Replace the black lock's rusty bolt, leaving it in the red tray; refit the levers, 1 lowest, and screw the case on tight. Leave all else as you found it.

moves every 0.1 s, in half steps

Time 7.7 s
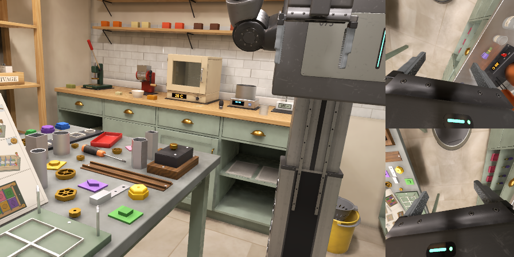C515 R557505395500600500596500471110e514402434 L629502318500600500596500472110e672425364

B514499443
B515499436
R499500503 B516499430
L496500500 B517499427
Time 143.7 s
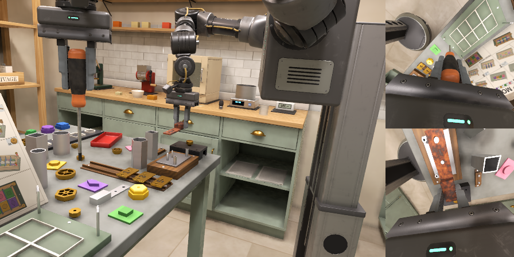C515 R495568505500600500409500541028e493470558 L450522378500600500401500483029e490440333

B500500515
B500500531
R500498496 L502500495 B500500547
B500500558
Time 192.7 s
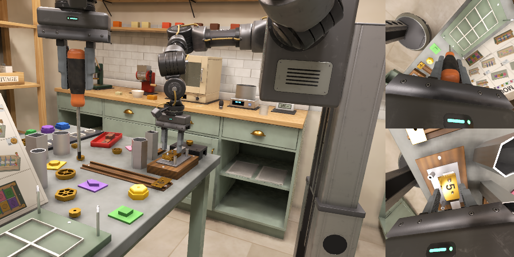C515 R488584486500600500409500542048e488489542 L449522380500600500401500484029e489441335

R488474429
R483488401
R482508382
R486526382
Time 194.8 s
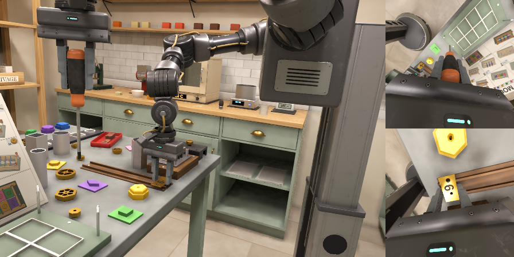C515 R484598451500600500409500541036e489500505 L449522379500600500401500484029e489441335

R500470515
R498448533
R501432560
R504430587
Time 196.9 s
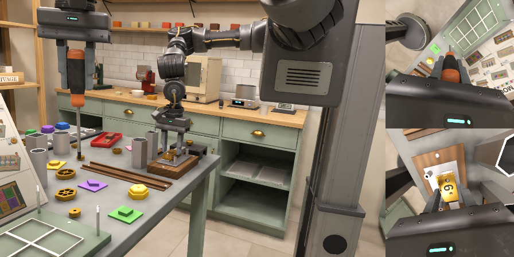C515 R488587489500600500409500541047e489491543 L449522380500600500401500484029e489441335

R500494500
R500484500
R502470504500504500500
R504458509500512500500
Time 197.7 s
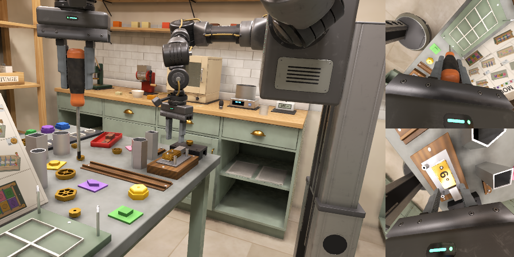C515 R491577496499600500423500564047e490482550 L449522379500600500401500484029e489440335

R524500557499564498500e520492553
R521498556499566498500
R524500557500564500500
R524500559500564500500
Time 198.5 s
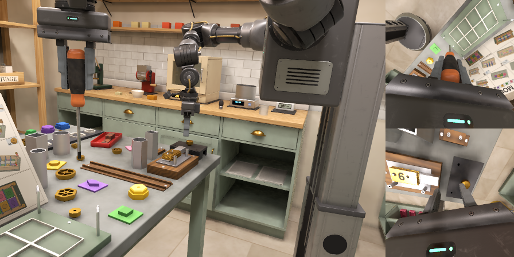C515 R500577519500600500505500600047e503482574 L449522380500600500401500484029e489440335

R519508551500558500500e535500548
R517518541500546500500
R513526527500532500500
R506528515500516500500
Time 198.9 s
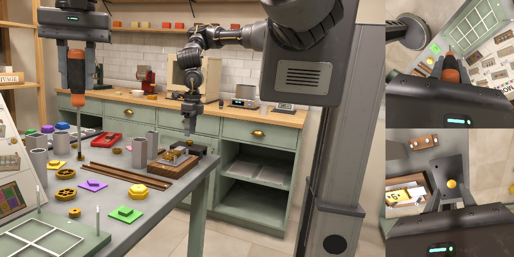C515 R504581528500600500539500592047e509484582 L449522380500600500401500484029e489441335

R502520506
hold
R500502500502500499500
hold
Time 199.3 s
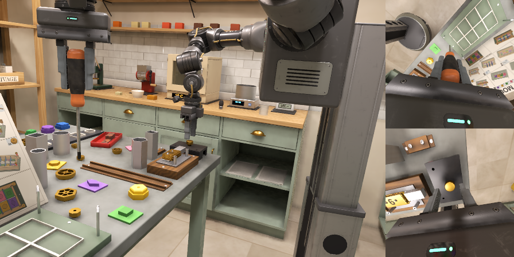C515 R504583529500600500541500591047e509486582 L449522380500600500401500484029e489440335

R500500500500500500500
R500502500
R500510500
R499520503
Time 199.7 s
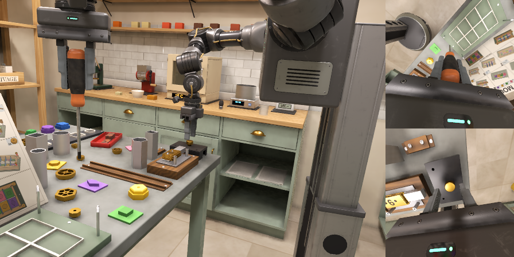C515 R504584529500600500541500591047e509487582 L449522380500600500401500484029e489441335

R499530503
R498534501
R500528500
R500516500
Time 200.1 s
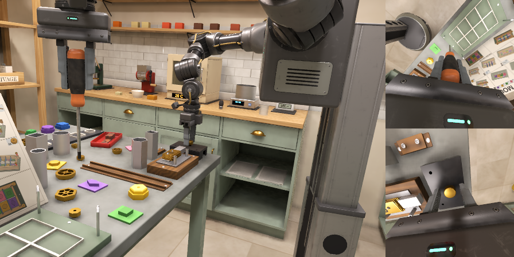C515 R503590529500600500541500591047e510492582 L449522380500600500401500484029e489441335

hold
hold
hold
R503500501500498500500
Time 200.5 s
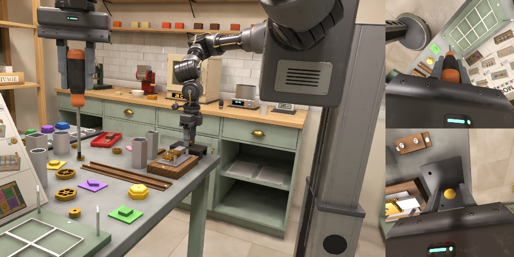C515 R503591529500600500541500591047e510493582 L449522380500600500401500484029e489441335

R504500500500496500500
hold
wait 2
R500500500500500500460
R500500500500500500460
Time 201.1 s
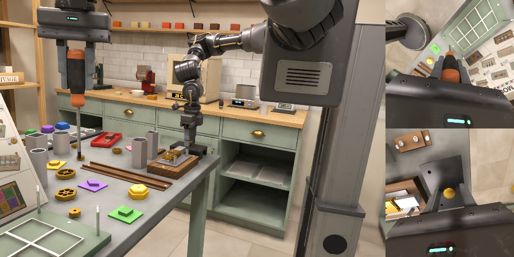C515 R504591529500600500539500592046e510493582 L449522380500600500401500484029e489441335

R500500500500500500460
R500500500500500500469
hold
hold
R501496502
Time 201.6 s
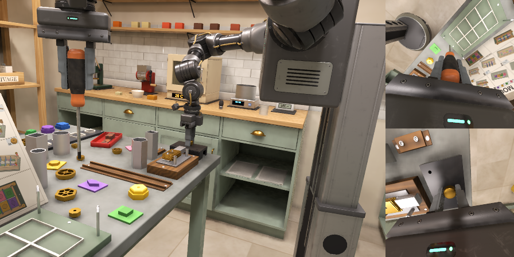C515 R504591529500600500539500592027e510493582 L449522380500600500401500484029e489441335

R501490502
R500470500
R499444498
R501416497e497430503
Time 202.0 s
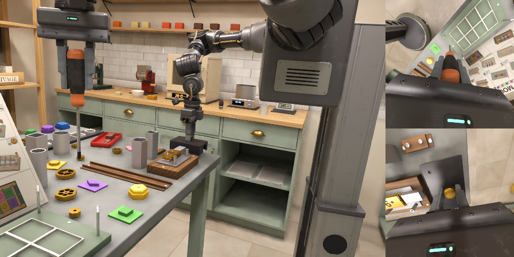C515 R504584529500600500539500592027e510489583 L449522380500600500401500484029e489440335

R502396499e502410504
R501386497500498500500e507402506
R498388496500494500500e511404500
R495406487500484500500e504404483
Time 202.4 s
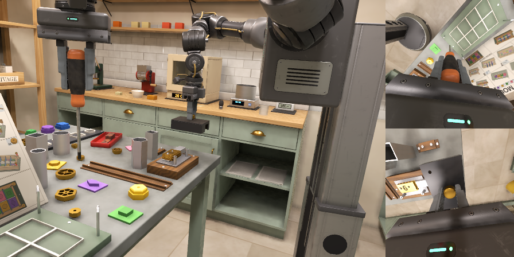C515 R504562529500600500537500593027e511470583 L449522380500600500401500484029e489440335

R489432472500470500500e491418467
R485462459500456500500e476454458
R480482447500444500500e466480449
R479494444498438501500e464496450
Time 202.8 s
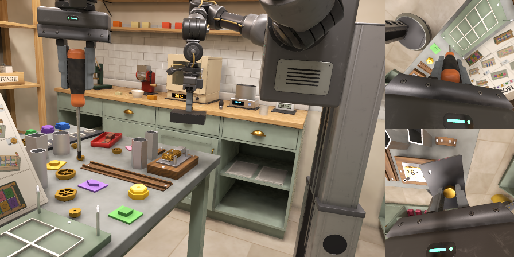C515 R500555520500600500503500600027e507459575 L449522380500600500401500484029e489440335

R480498441498436501500e464500444
R481498443500436500500e465500445
R481498443500436500500e468498444
R480496441498436501500e473496444
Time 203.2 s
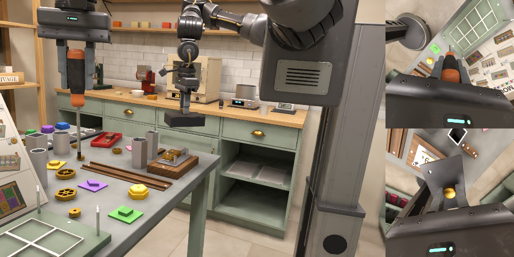C515 R496555508500600500458500591027e499459563 L449522380500600500401500484029e489440335

R481496443498436501500
R479496444500436500500
R479498444500436500500
R480502447498440501500
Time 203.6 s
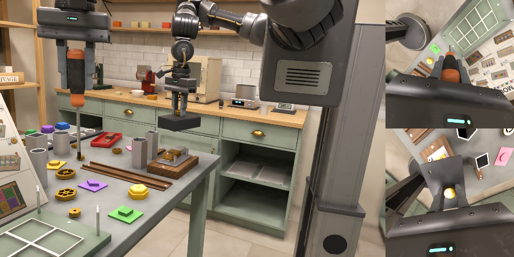C515 R492555496500600500422500562027e494459552 L449522380500600500401500484029e489440335

R485510454498448501500
R490528465500462500500
R494548481500478500500
R497562493500490500500e487546484
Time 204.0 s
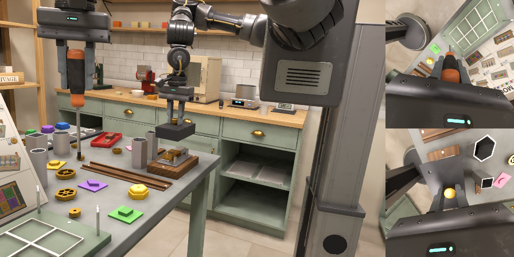C515 R489563490501600500409501542027e490464544 L449522379500600500401500484029e489440335

R500566500e490556491
R503558501e493560499
R503538501e497546503
R502520499e499524503
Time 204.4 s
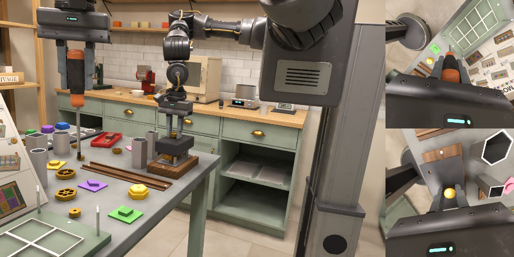C515 R489574490501600500409501541027e488476543 L449522380500600500401500484029e489441335

Re500506500
hold
hold
hold
R501504502
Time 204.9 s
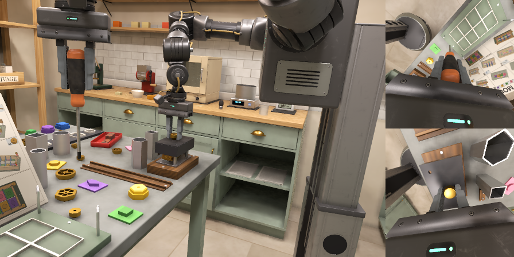C515 R490574489501600500409500541027e488477543 L449522380500600500401500484029e489441335

R501512502
R501524502
R502530499
R502528499
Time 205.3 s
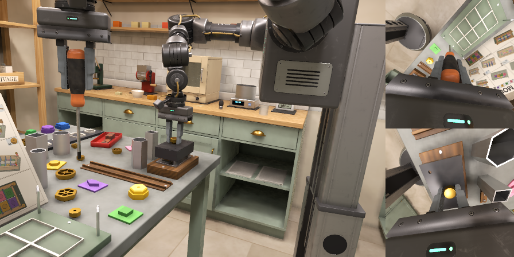C515 R490579490501600500409501541027e488481543 L449522380500600500401500484029e489441335

R500520500
R501516502
R500512500
R502508499
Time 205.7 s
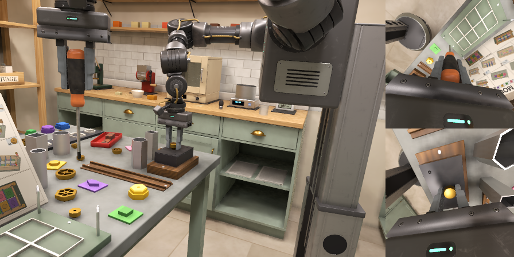C515 R490583490501600500409501541027e488484543 L449522380500600500401500484029e489441335

R500504500
R501502502
R501502502
hold
hold
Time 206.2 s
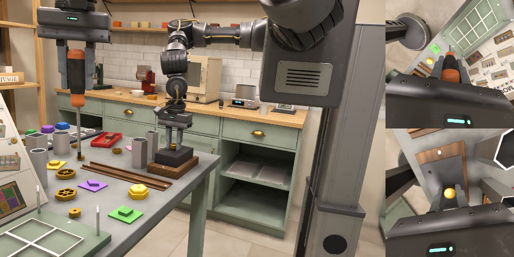C515 R490584490500600500409500541027e488484542 L449522379500600500401500484029e489441335

R501506502500500500511
hold
hold
R500504500
hold
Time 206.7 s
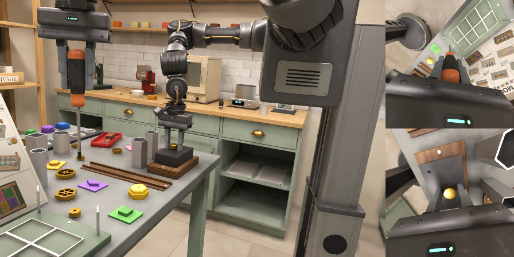C515 R490584490500600500409500541038e488485542 L449522380500600500401500484029e489441335

hold
R502492499
R502480499
R499460503e502460504
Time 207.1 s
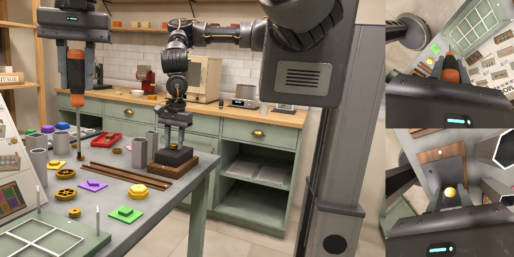C515 R490582489500600500409500541038e488484542 L449522380500600500401500484029e489441335

R497438508
R487434527
R473446555
R457470585
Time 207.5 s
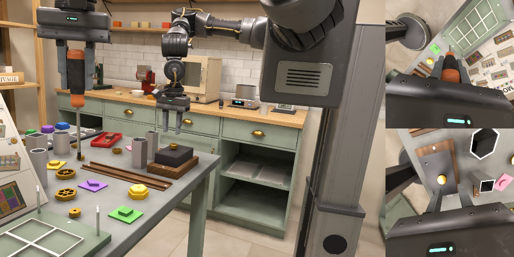C515 R486570497500600500409500541038e490473548 L449522379500600500401500484029e489441335

R445488609
R442506617
R447518606
R461540579
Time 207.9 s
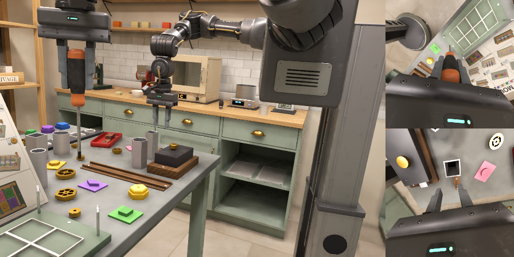C515 R474572520501600500409501541038e498472565 L449522380500600500401500484029e489441335

R477564544e506540519
R491586519e495556498
R497592503e493564488
R500586500e495562489
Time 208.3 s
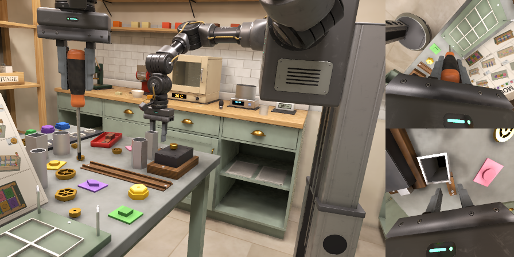C515 R472589523501600500409501541038e498483566 L449522379500600500401500484029e489440335

R500564500e499548492
R503546501e500532496
R501524497
R502512499
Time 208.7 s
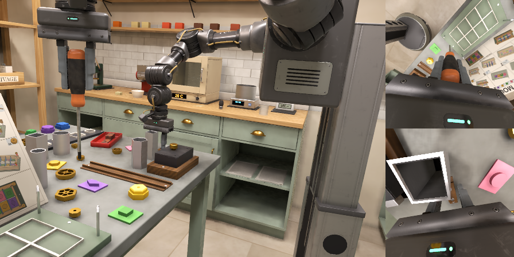C515 R472598523500600500409500541038e497490565 L449522380500600500401500484029e489441335

hold
R500502500
hold
hold
R500500500498500501492
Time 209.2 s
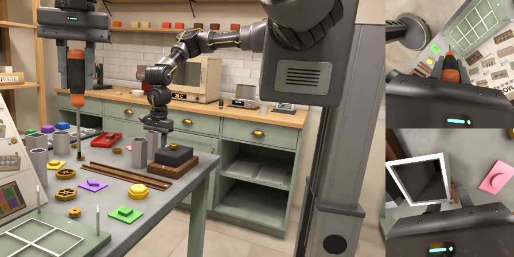C515 R472598524500600500409500541038e497491565 L449522380500600500401500484029e489440335

hold
R502500499500500500492
hold
R500498500500500500492
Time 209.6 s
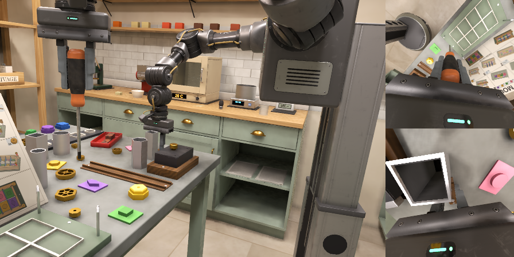C515 R472598523500600500409500541025e497491565 L449522380500600500401500484029e489440335

hold
R500500500500500500493
hold
R501500502500500500496
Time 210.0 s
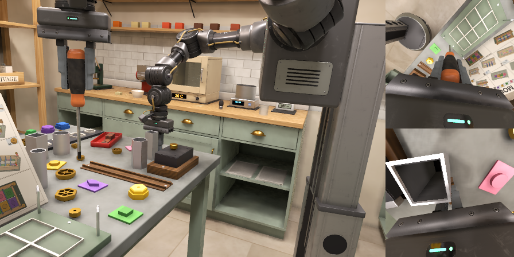C515 R472598523500600500409500541010e497491565 L449522380500600500401500484029e489440335

hold
R500498500
R502492499
R502482499500500500497
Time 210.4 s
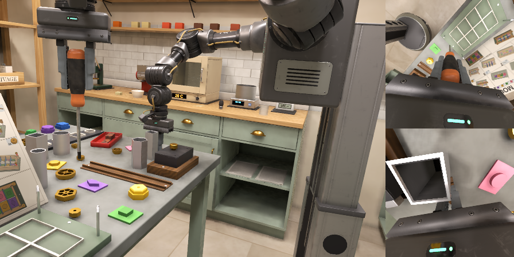C515 R472597523500600500409500541008e497490565 L449522380500600500401500484029e489440335

R500458500
R500430500
R500402500
R502392495500496500497
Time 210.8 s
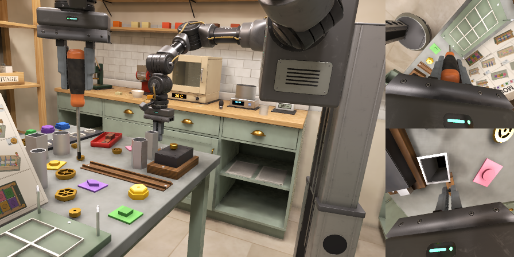C515 R472584523500600500409500541008e498481568 L449522380500600500401500484029e489440335

R510404476500482500500
R521432452500464500500
R532468420502442499500e473468446
R541500399502426499500e461486416
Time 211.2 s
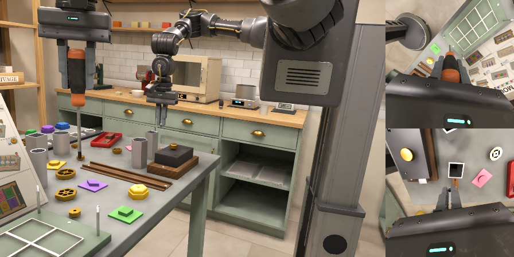C515 R476569514499600500402499517008e497470563 L450522380500600500401500484029e489440335

R546516386501416497500
R547518383499412498500
R547520383498414501500
R546522392498418501500
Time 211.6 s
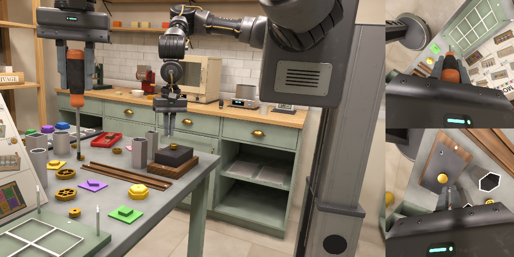C515 R486573490500600500410500457008e489471542 L449522379500600500401500484029e489441335

R539528410500432500500
R527534435500450500500
R515536463500472500500
R505530487
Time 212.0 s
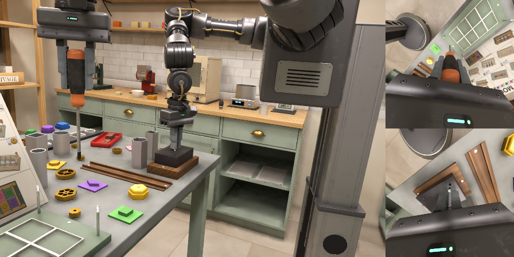C515 R492580475500600500432500426008e486477526 L449522379500600500401500484029e489441335

R502520499
R501510502
hold
hold
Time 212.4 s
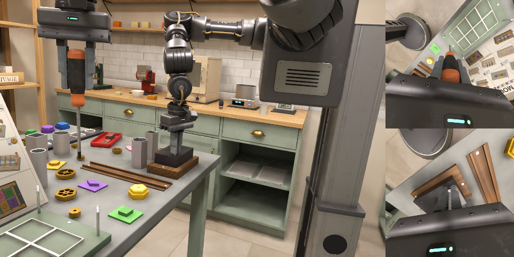C515 R492582475500600500433500426008e486479525 L449522380500600500401500484029e489441335

R500500500
hold
hold
hold
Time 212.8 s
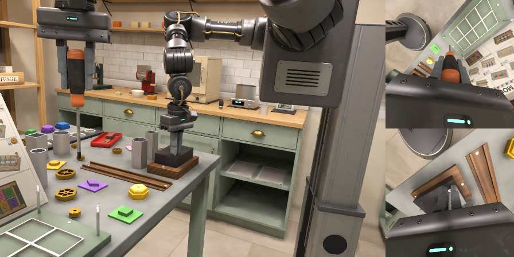C515 R492583475500600500433500426008e486479525 L449522379500600500401500484029e489441335

R500506500
R502510499500506500500
R502508499500544500500
R500504500500586500500
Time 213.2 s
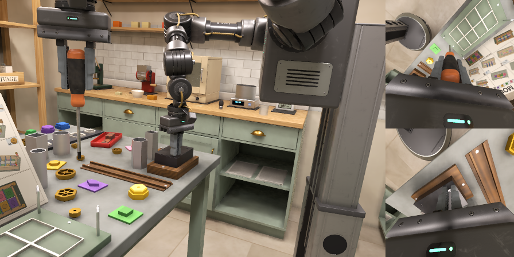C515 R492584475500600500424500434008e486481526 L449522379500600500401500484029e489441335

R500502500497608499500e501516513
R500502500498614501500
R500500500500614500500
R500500500500614500500
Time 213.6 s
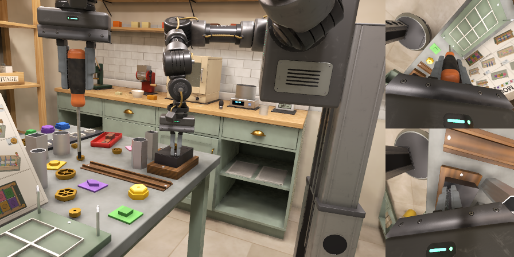C515 R492584475500600500400500508008e486485528 L449522380500600500401500484029e489441335

R500500500500612500500
R500500500500612500500
R500500500500612500500
R500500500500614500500e500498500
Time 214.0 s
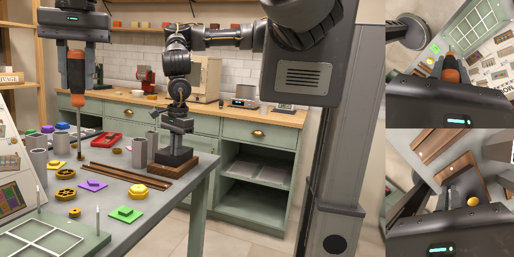C515 R492584475500600500437500578008e486490530 L449522380500600500401500484029e489441335

R500500500500612500500e499492498
R500500500500612500500
R500500500500612500500e500502500
R500500500500614500500e499492492
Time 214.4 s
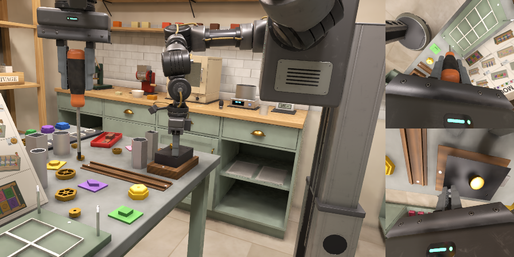C515 R492584475500600500512500599008e486489530 L449522379500600500401500484029e489440335

R500500500500612500500
R500500500500614500500e499496498
R500500500500614500500e499492492
R500500500500614500500
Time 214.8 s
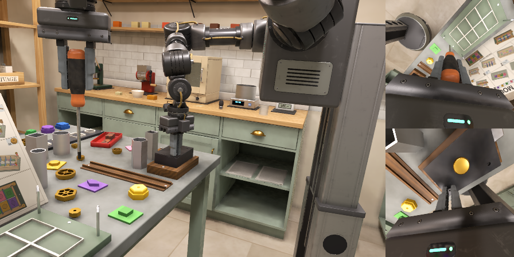C515 R492584475500600500581500559008e486488529 L449522380500600500401500484029e489441335

R500500500500612500500e501508502
R500500500500614500500e499494498
R500500500500612500500
R500500500500604500500
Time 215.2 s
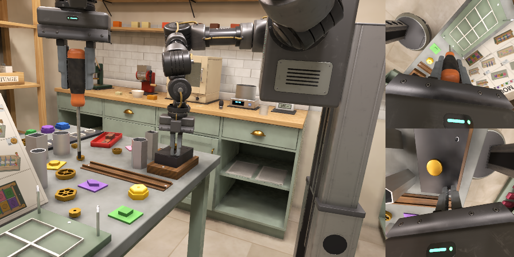C515 R492584475500600500599500483008e486489529 L449522380500600500401500484029e489440335

R500496500500568500500
R500492500500528500500
hold
hold
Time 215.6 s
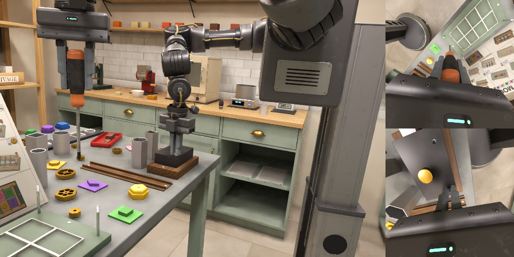C515 R492584475500600500589500454008e486491530 L449522380500600500401500484029e489441335

R500492500500498500516
hold
hold
R503500501
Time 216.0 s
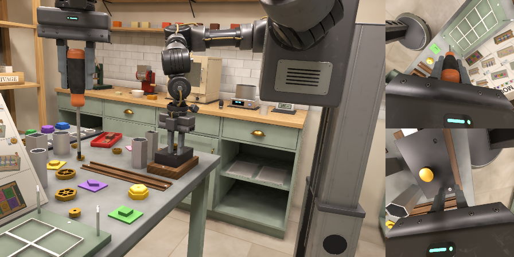C515 R492583475500600500589500454024e486490530 L449522380500600500401500484029e489440335

R503500501e499494498
R503494501e498480494
R500484500e497468493
R500464500500498500500e498448494 Le500500500
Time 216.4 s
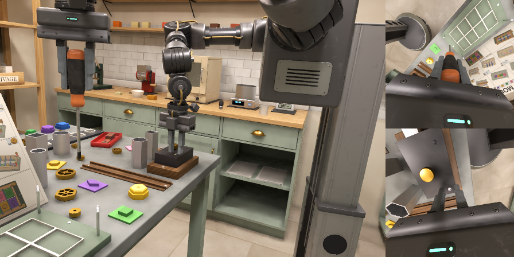C515 R492582475500600500589500455024e486486529 L449522380500600500401500484029e489441335

R500446504500492500500e499440503 Le500498500
R496444517500474500500
R491454532500450500500
R485472547500424500500
